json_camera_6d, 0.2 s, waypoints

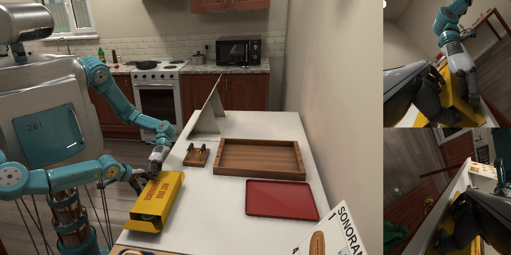R -169 258 1071, 53 81 23, 24 -41 88, 28, tips 16 17 107, 16 77 108, 6 43 75. L -145 207 1065, -1 100 0, 18 0 98, 28, tips 17 -17 107, 16 -77 107, 6 -44 75. Base. Camera 670, -7 -91 -41
{"right": {"position": [-0.169, 0.258, 1.071], "rotation": [-0.810, 0.415, 0.415, 0.241, -0.409, 0.880], "gripper": 0.028, "thumb": [0.016, 0.017, 0.107], "index": [0.016, 0.077, 0.108], "middle": [0.006, 0.043, 0.075]}, "left": {"position": [-0.145, 0.207, 1.065], "rotation": [-0.984, -0.009, 0.176, 0.176, 0.004, 0.984], "gripper": 0.028, "thumb": [0.017, -0.017, 0.107], "index": [0.016, -0.077, 0.107], "middle": [0.006, -0.044, 0.075]}, "base": [0.000, 0.000, 0.000]}

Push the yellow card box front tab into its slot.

{"right": {"position": [-0.166, 0.255, 1.075], "rotation": [-0.763, 0.484, 0.428, 0.234, -0.410, 0.881], "gripper": 0.028, "thumb": [0.016, 0.017, 0.107], "index": [0.016, 0.077, 0.108], "middle": [0.007, 0.044, 0.075]}, "left": {"position": [-0.145, 0.207, 1.065], "rotation": [-0.984, -0.009, 0.176, 0.176, 0.004, 0.984], "gripper": 0.028, "thumb": [0.016, -0.017, 0.107], "index": [0.016, -0.077, 0.107], "middle": [0.007, -0.044, 0.074]}, "base": [0.000, 0.000, 0.000]}
